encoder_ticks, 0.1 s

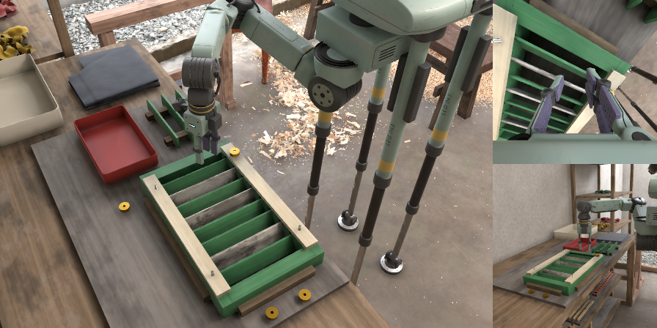R joints 76 109 -75 124 -67 91 115, 597 -67 126, 1 -1 -100, -91 -42 -1, 38. Torso joints 587. Base. Camera 1007 747 981, -39 -59 -71, -83 56 0
2917,3290,1189,3455,1289,3081,3356,38,587,0,0,2048

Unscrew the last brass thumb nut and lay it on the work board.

2981,3290,1233,3547,1325,3076,3590,38,587,0,0,2048
